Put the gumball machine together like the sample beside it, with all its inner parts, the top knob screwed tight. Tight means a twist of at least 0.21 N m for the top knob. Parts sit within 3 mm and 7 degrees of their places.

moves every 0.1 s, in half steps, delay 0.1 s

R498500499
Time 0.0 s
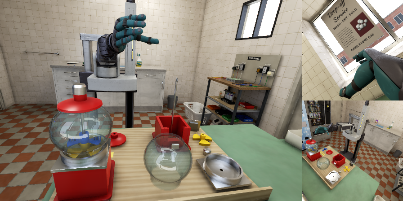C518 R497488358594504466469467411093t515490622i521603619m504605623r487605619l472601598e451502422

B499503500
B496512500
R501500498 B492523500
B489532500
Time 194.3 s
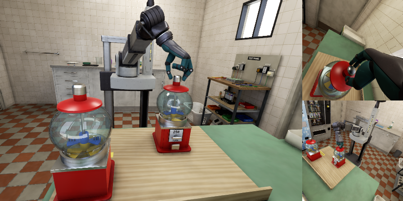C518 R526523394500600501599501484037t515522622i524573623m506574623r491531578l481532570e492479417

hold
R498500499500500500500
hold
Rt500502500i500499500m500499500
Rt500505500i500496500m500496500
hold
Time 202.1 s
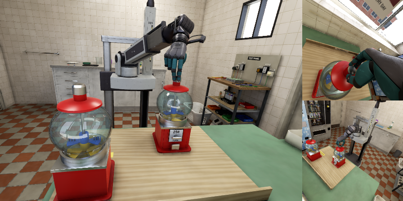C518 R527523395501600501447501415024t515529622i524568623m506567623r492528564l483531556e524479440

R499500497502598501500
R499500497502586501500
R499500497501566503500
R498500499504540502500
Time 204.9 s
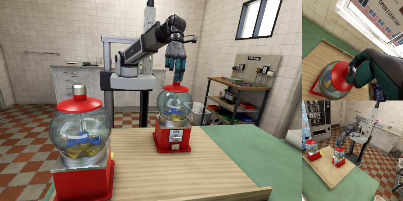C518 R527523395500600501496501400025t515527622i524567623m506569623r492531578l482532570e512480443

Rt503530487i497480495m499483494r500499496l501499496
R496500498500504500500t504532485i497478494m499482493r500499496l502499496
R498500499500524500500t504533485m499482493r500499496l502499496
R498500499500546500500i496479494r500499496l501500496
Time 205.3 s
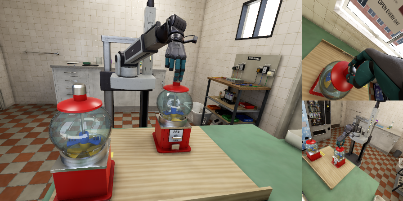C518 R527523395500600501484501401022t514529621i526565623m505567623r492530574l483531565e514480443

R498500499500560500500r500499496l501499496
R498500499500568500500r500499496l501499496
R498500499502572501500t507532484r500499496l501500496
R496500498502574501500r500499496
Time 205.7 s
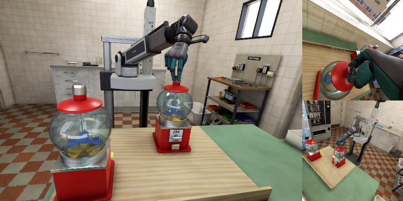C518 R527523394501600501443501418022t512529621i525565623m505567623r492529570l484530560e526479439

R496502498502574501500r500499496
R497502501502572501500r500500496l500500498
R497500501502562501500
R497500501502550501500t511532485i495479494m500482492r500500497
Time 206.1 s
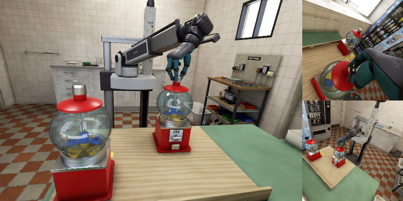C518 R527523394500600500409500458021t509529621i525564623m505567623r492528566l484531557e536479429

R497500501501528498500
R496500503501510498500t515533485m500481492r500501498
hold
Rt517534484i496482494
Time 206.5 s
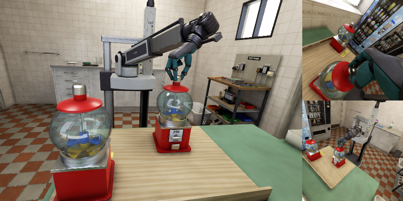C518 R527523394500600500405500469021t508529621i525563623m505567623r492529565l484531556e538479426

hold
hold
Rt518534483i496481494r499500498
hold
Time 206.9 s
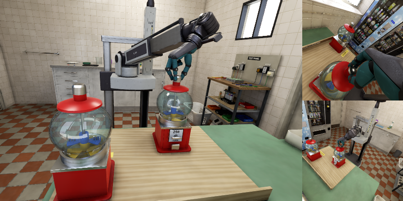C518 R527523394500600500405500469021t509529621i525563623m505567623r492529565l484531556e538479426

hold
R499500502501496498500t509518494i497490497m500490496r500500499
R497500501501490498500t499500500i499499500m500499500r501500500
R497500501500480500500t499499500i499500500m500501500
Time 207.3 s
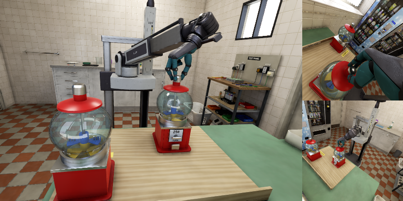C518 R527523394500600500407500464024t510527621i526565623m505568623r493528565l483531556e538479427

R497500501500472500500t499499500
R497500501501460498500i499499500m500501500r499500500
R497498501501452498500t499499500i499500500m500501500
R497498501500456500500t500495499i499503500m500505500l500500501
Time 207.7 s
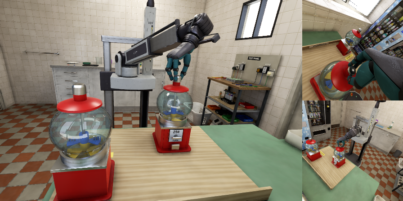C518 R527523395500600501419500442027t509526621i526567623m505569623r492528565l484531556e533479433

R498500499500466500500t503493500i500512500m500508500r500501505l499500506
R499500497501482498500t504495501i499513499m501506500l500499507
Rt504499501i499505499m501502500r500501504l500501509
R498500499498498499500t503501501i499498499m501499500r499501503l500501505
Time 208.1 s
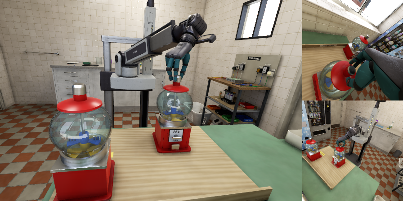C518 R527523395500600501429501430042t513520622i525578623m506576623r492529571l483530563e530479436

R498500499t502501500i499495500m500498500r499501503
Rm500498500r499501503l500501502
Rt501502500i500499500m500497500r500501505l500502506
Rt501505500i500497500m500495500r500501504
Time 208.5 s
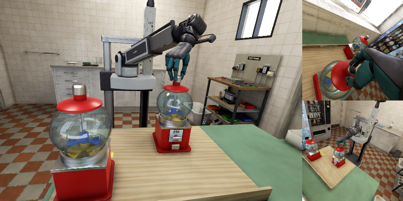C518 R527523395500600500429500430037t514522622i524574623m506574623r491531576l482532567e530479437

Ri500494500m500494500
Rt500505500i500494500m500494500l500500501
Rt500504500i500493500
Rt500504500i500497500m500499499
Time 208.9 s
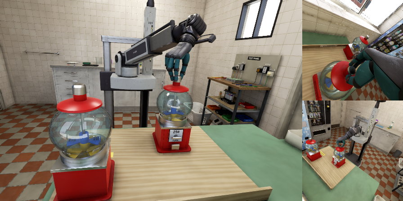C518 R527523395500600500429500430027t515526622i524568623m506569624r491532578l482532570e530479437

Rt501512496i499493498m500492497r500499498l501500499
Rt503525490i498486496m499485494r500499496l501499496
R498500499500504500500t504534484i497480494m499479492l502499496
R498500499500518500500r500499496l502499496
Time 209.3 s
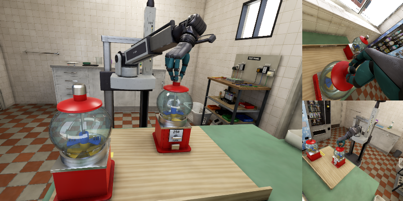C518 R527523395500600500428500430023t516529622i524567623m506567623r492531575l482531567e530479437

R499500497500534500500i497480494r500499496l502500496
R498500499503542499500m499480491r500499496l501499496
R496500498503542499500r500499496l501499496
R496500498500540500500t509532485r500499496l500499496
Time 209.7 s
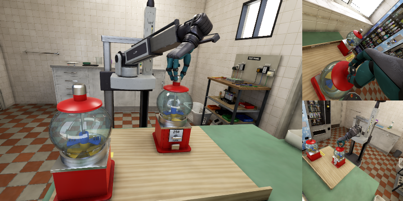C518 R527523394500600501410500456021t509530621i525565623m505567623r492529571l484530561e535479430

R497500501500538500500
R496500503500524500500t513533484i496483495m500479491r500499496
Rt515532484r500499496l500501499
R496500503
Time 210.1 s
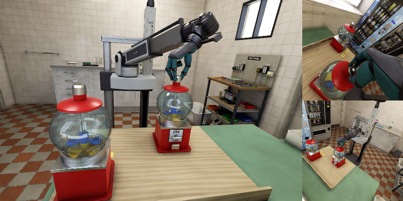C518 R527523394500600500405500469021t507530621i525564623m506568623r492528567l483530558e538479427

Rt517533484i496483495r500500497l500501499
hold
hold
Rt518533483i495482494r500501497l501500500
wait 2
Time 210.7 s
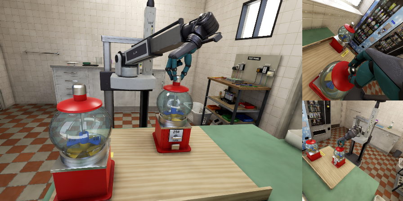C518 R527523394500600500405500469022t509529621i525565623m506568623r492529564l483531557e538479427

Rt510518494i498490498m499489496r500500499
R497498501t499500500i501499500m501500500r500500501l500500501
Ri501500500m500501500
Rt499500500
Rt500500499i499500500m500500499
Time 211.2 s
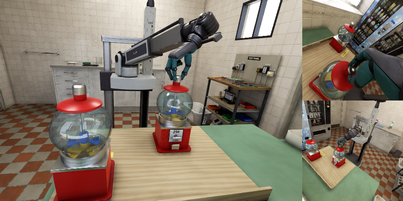C518 R527523394500600500405500469026t508527622i526567623m506570624r492529566l483531557e538479426

R497498501t500500499i499501500m500501500
R498484499t500496500i499504500m500505500
R498466499t504491500i499509499m500507500r499500503l500500502
R494450503499494497500t505490501i498512499m500509500l500500509
R490444511496486495500t505490501i499512500m500509500r499502509l500500506
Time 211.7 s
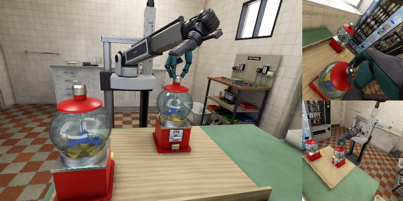C518 R527518395500600500405500469038t511521621i525574623m506576623r492529567l483531558e537473427

R487454520492478494500t503491500i499510500m500510499l500501509
R484472526490472493500t502493500r500502506
R483484527490468493500i500502500m500503500l500501505
R483488527489468490500m500499500r500500502
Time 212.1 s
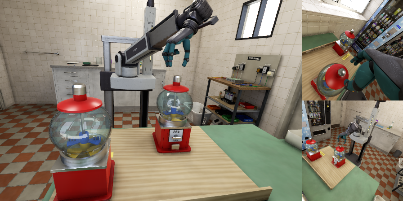C518 R525509399506600495412502452060t515511622i524585623m507586623r491531577l483531568e529467440

R482490527489468490500l500501502
R482492527489468492500
R483492525489468492500
R483492525489468490500
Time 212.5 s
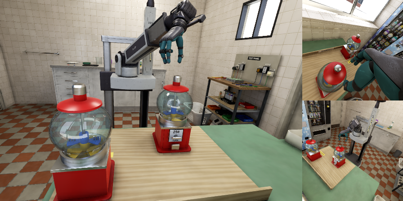C518 R522507405515598489427503431060t515510622i524585623m507585623r491531579l482532570e517467453

R483490525489468490500
R483492525489470490500
R484494521490476493500
R488496514494482495500
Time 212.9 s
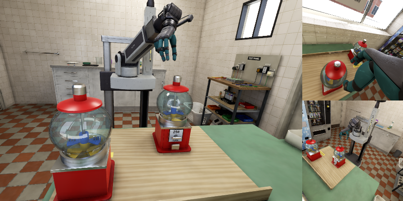C518 R518505412525596485447501415060t515510622i524585623m507585623r491531579l482532570e505469464

R493498505497490496500
hold
hold
hold
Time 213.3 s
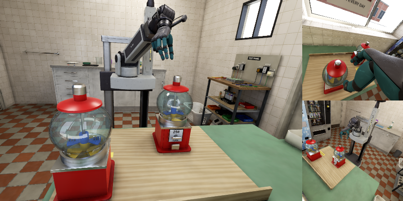C518 R518505413527595485451501413060t515510622i524585623m507585623r491531579l482532570e503469465

hold
hold
hold
hold
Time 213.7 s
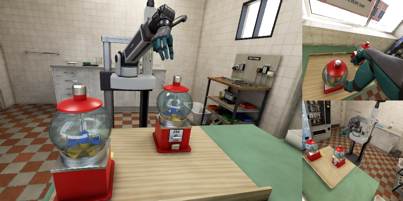C518 R518505413527595485451501413060t515510622i524585623m507585623r491531579l482532570e503469465

hold
hold
hold
hold
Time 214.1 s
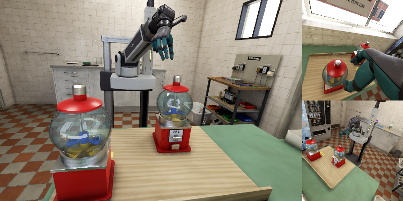C518 R518505413527595485451501413060t515510622i524585623m507585623r491531579l482532570e503469465

done
